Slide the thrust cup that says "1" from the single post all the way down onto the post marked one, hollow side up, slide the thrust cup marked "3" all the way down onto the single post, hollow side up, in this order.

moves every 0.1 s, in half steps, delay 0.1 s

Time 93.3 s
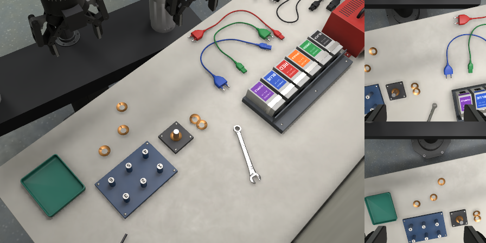C561 R453647377500600500584500554085e378579397 L514652405500600500584500554085e504577482

hold
L499506494
L496514484500498500500
L491532469500496500500
L489548451500494500461
L486562435500494500500
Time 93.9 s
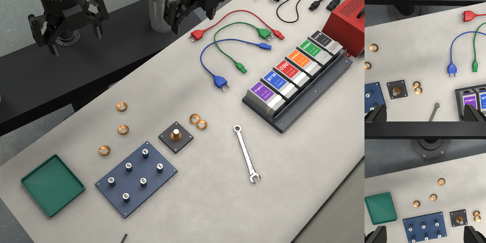C561 R453647377500600500584500554085e378579397 L513657400500600500583500555083e506578479

L483568426500494500500
L481570424500494500500
L483572424498494500500
L483574428498494498500
L483578430498494498500
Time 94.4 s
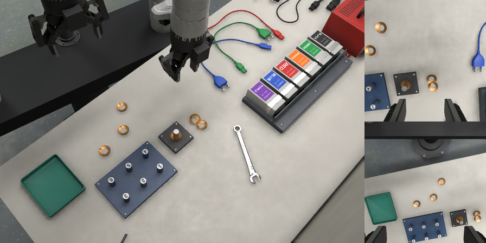C561 R453647377500600500584500554085e378579397 L509676379500600501580500560046e513584459

L484584436498494500500
L489588441498492500500
L489588453498494500500
L493586467498494500500
L497570480498494500500
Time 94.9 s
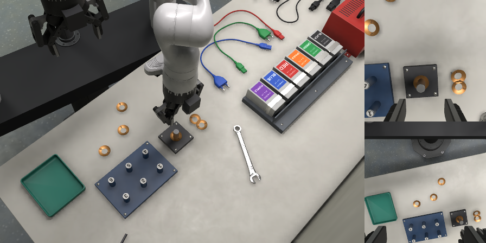C561 R453647377500600500584500554085e378579397 L506700364500600501576499565046e516595439

L499548490498496498500
L500522498
L500508500
hold
hold
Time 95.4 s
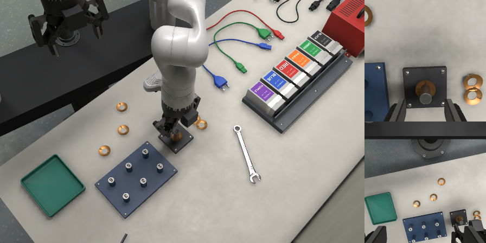C561 R453647377500600500584500554085e378579397 L505709362500600501574499567046e516599433

hold
L500504500
L500512500
L500524502
L500532502
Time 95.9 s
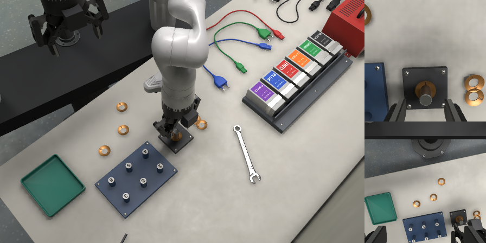C561 R453647377500600500584500554085e378579397 L506711362500600500574500567046e517599433

L500534500
L500534500
L500526500
L500516500
hold
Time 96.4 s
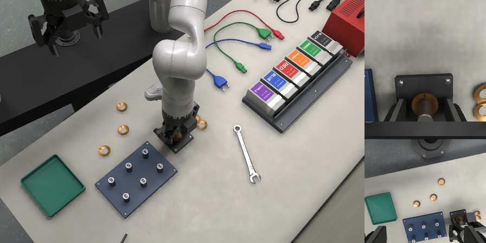C561 R453647377500600500584500554085e378579397 L506719362500600500574499567046e517602430

hold
L500500500500498500474
hold
hold
hold
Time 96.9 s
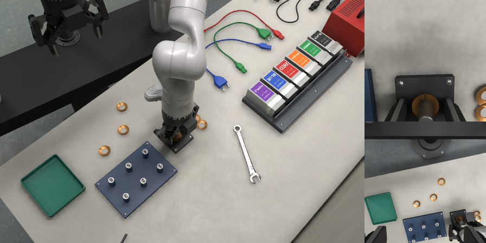C561 R453647377500600500584500554085e378579397 L505719362500600500574500568040e517602430

L502500502
hold
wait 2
L500494500
L500484500
L500472500
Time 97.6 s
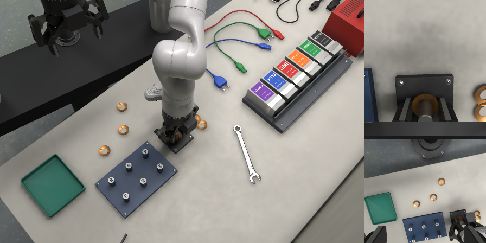C561 R453647377500600500584500554085e378579397 L506718362500600500574499568031e517602430

L500468500
L500462500
L500458498
L494458485
L485464468
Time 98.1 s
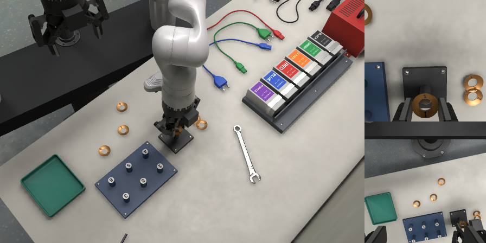C561 R453647377500600500584500554085e378579397 L506708362500600500574500568031e517599434

L474478445
L467494426
L464504418
L466508424
L475518443
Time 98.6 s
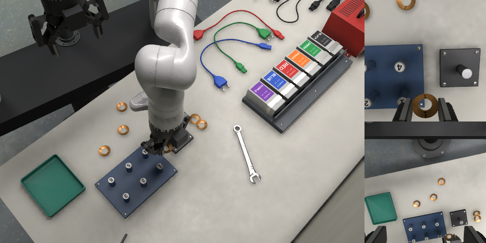C561 R453647377500600500584500554085e378579397 L498704344500600501574499568031e512608422

L485528464
L493530483
L497522494
L500512500
hold
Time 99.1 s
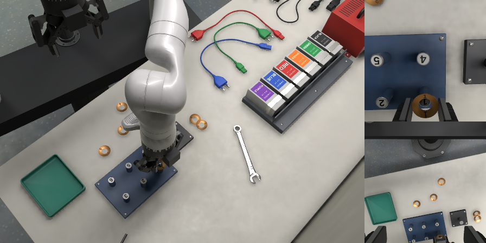C561 R453647377500600500584500554085e378579397 L495710338500600501574499568031e509616413

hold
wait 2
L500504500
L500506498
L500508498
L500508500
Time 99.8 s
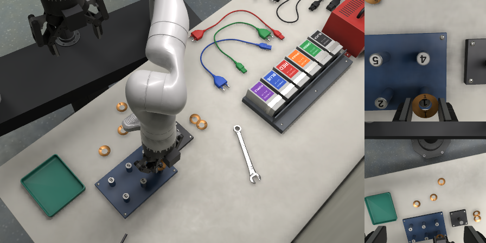C561 R453647377500600500584500554085e378579397 L495711338500600500574500568031e509616413

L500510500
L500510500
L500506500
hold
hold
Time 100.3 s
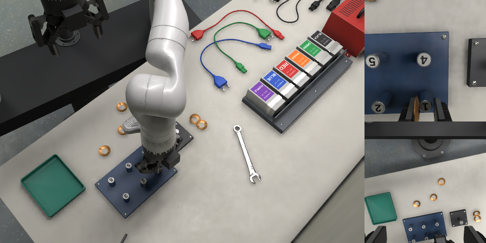C561 R453647377500600500584500554085e378579397 L495713337500600500574500568020e509617413

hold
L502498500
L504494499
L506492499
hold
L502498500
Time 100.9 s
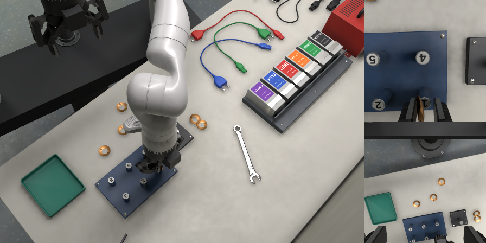C561 R453647377500600500584500554085e378579397 L496712337500600500574500568020e509617413

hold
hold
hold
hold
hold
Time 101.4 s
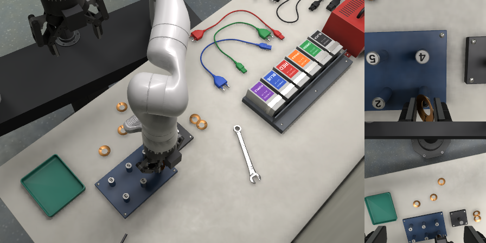C561 R453647377500600500584500554085e378579397 L496712337500600500574500568020e509617413

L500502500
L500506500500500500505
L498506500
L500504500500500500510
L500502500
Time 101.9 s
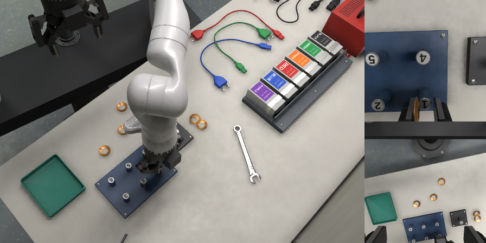C561 R453647377500600500584500554085e378579397 L496713337500600500574500568020e509617413

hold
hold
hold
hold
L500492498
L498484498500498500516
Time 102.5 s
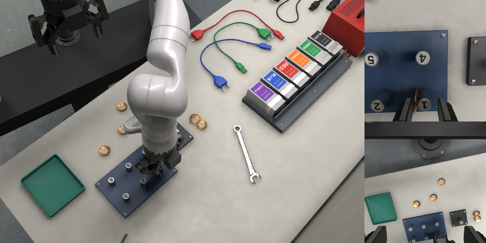C561 R453647377500600500584500554085e378579397 L496713337500600500574500568030e509617413

L498480498500488500500
L498484498500476500500
L500492498500456500500e472492502
L498498500500438500500e452488503
L498498500500430500500e444488504
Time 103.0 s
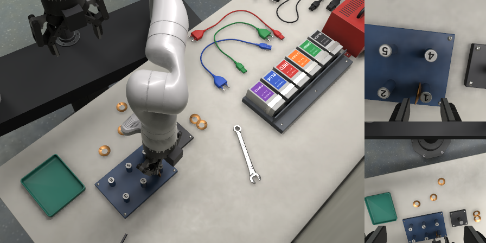C561 R453647377500600500584500554085e378579397 L496709337500600500559500581043e506616413

L502500500500430500500e444492504
L500500500500430500500e444496502
L500500500500428498500e441500501
L500500500500428498500e439504501
L500500500500430500500e441510499
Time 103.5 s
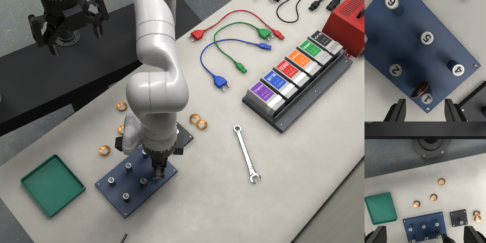C561 R453647377500600500584500554085e378579397 L496709337500600501494499600046e491614413

L500500500500434500500e453510497
L500500500500442498500
L500502500500446498500
L502502500500460500500e484506498
hold
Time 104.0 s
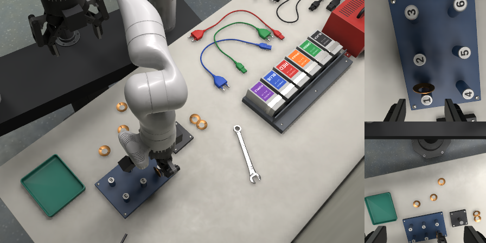C561 R453647377500600500584500554085e378579397 L495709337500600500438500578046e480616413

L500502500500498500500
hold
L500500500
L498502498500502500500
L493506495500504500500
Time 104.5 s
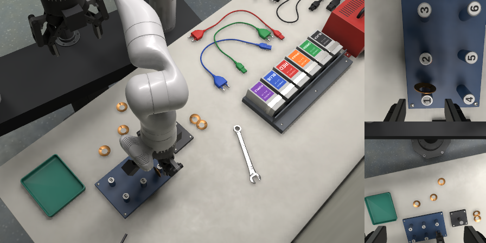C561 R453647377500600500584500554085e378579397 L495709337500600501432500573046e479617412

L491518493500508500500e509504495
L491532493500510500500e513504494
L497532494500510500500e507506495
L498526498498508500500e501504496
L500512500498504500500
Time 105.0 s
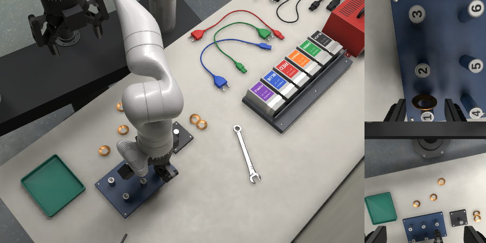C561 R453647377500600500584500554085e378579397 L494715335500600501438500578046e480619411

L500504500
hold
L500500500500500500473
hold
hold
hold
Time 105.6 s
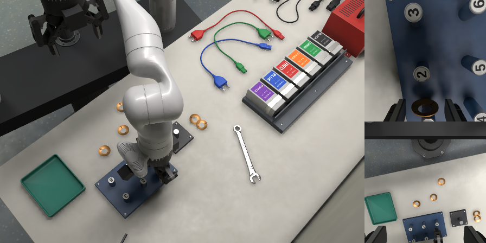C561 R453647377500600500584500554085e378579397 L494716335500600500439500579046e480619411

hold
hold
hold
hold
L496488501
L492478501
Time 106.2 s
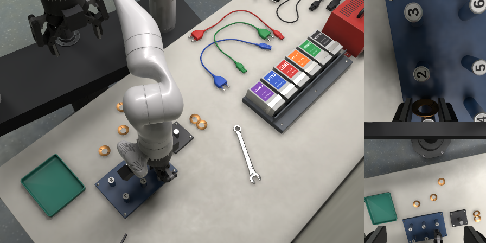C561 R453647377500600500584500554085e378579397 L494716335500600500439500579031e480619411

L494472501e511488506
L498476502e517490506
L507480503
L509486505
L511498508
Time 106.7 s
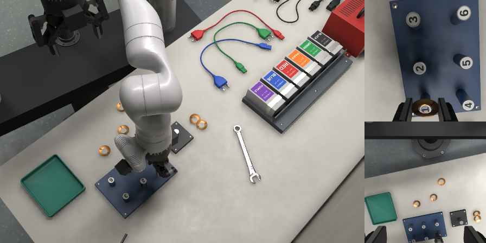C561 R453647377500600500584500554085e378579397 L493710336500600500439501579031e482616413

L511502508
L516504510
L516506512
L518506511
L518506511
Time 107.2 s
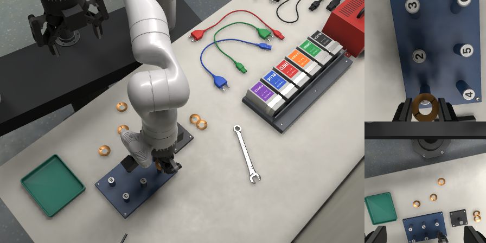C561 R453647377500600500584500554085e378579397 L496710338500600500439500579031e484614414

L514508510
L509510509
L507510507
L505508503
hold
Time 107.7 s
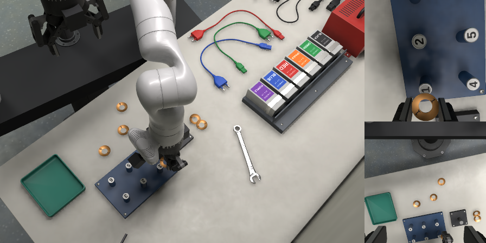C561 R453647377500600500584500554085e378579397 L500712341500600500439500579031e485612416

hold
L500506500
hold
L498500498
L495490497
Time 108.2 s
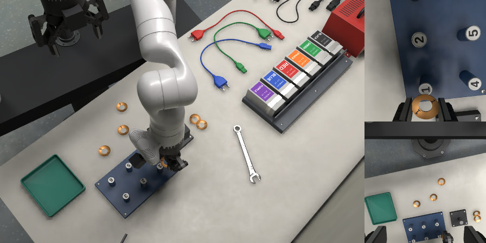C561 R453647377500600500584500554085e378579397 L500713341500600500439500579030e485612415

L487482492498502500500
L480480489496502499500
L480490487493500497500
L486500490491500497500
L495508495493500497500
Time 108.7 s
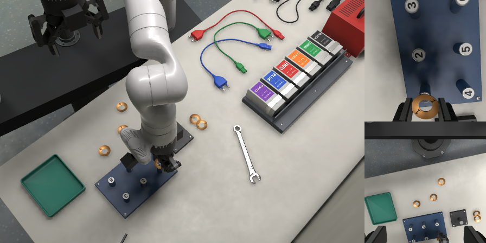C561 R453647377500600500584500554085e378579397 L496710338502600497440504580030e483612416

L497508496496500499500
hold
L502502502498500500500
hold
hold
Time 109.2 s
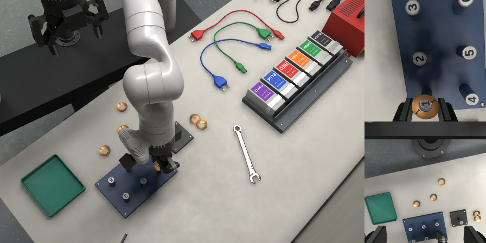C561 R453647377500600500584500554085e378579397 L496711338502600493440507580030e482610418

hold
L500500500
L500502500
L500504500
L500508500
L500508500
L500506500
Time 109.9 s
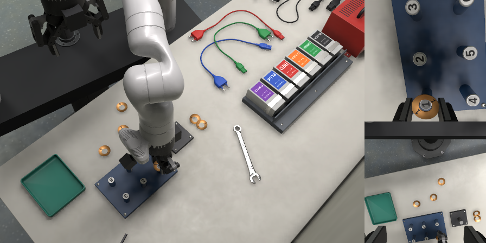C561 R453647377500600500584500554085e378579397 L495712338502600493440507580030e482610418

hold
hold
L498502500
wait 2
L498502500
hold
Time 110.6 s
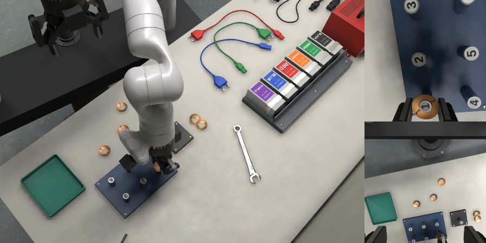C561 R453647377500600500584500554085e378579397 L495713338502600493440507580030e482610418

hold
hold
L500510500502500502500
L500520500504500501500
L500526500506500501500
L500522500509500503500
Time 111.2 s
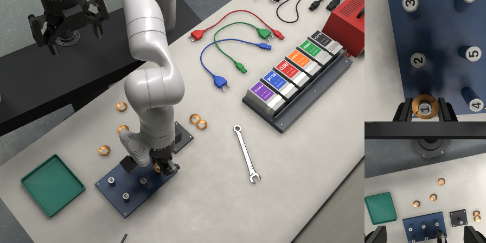C561 R453647377500600500584500554085e378579397 L495715338502600495440505580030e482612416

L500518500507500503500
L500514500504500501500
L500504500502500502500
hold
hold
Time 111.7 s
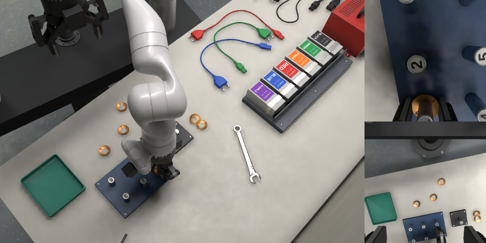C561 R453647377500600500584500554085e378579397 L495719338500600500440500580030e484616412

hold
L500500500500500500515
hold
L500502500
hold
hold
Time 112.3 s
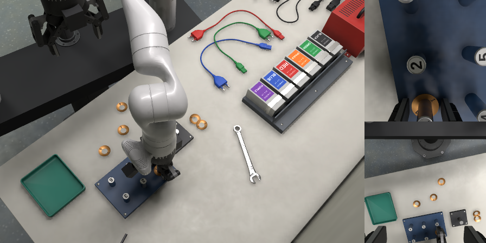C561 R453647377500600500584500554085e378579397 L495720338500600500440500580044e484617412

hold
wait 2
L500492500
L500484500500498500500
L500470500500488500500
L502460502500474500500e489494508
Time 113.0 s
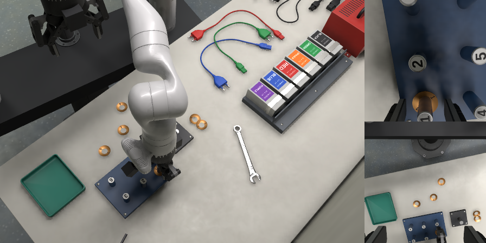C561 R453647377500600500584500554085e378579397 L495717338500600500438500579046e484616413

L507448509500460500500
L515446518500448500500
L530464536500444500500
L542488550502444500500
L549498557502442500500
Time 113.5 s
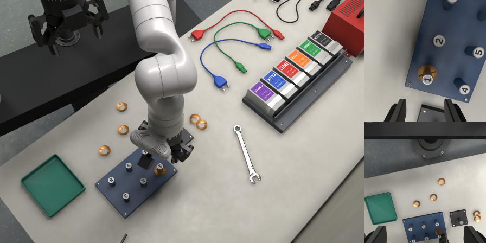C561 R453647377500600500584500554085e378579397 L500706344500600500411500545046e482610418

L549498557500442500500
L547498558500444500500
L549500557500444500500
L547500558500444500500e494478529
L547502556500444500500
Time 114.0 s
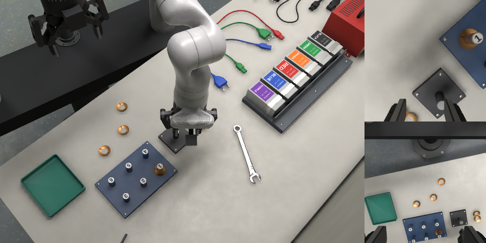C561 R453647377500600500584500554085e378579397 L513706360500600499400500491046e483601427

L542508554502444500500
L542514550502444498500
L530526536502444498500
L515534518500446500500
L505532507500456500500
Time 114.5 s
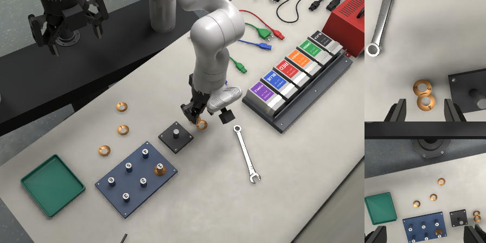C561 R453647377500600500584500554085e378579397 L523710372500600500420500440046e482598431

L503520504500468500500
L500506498500484500500
hold
hold
hold
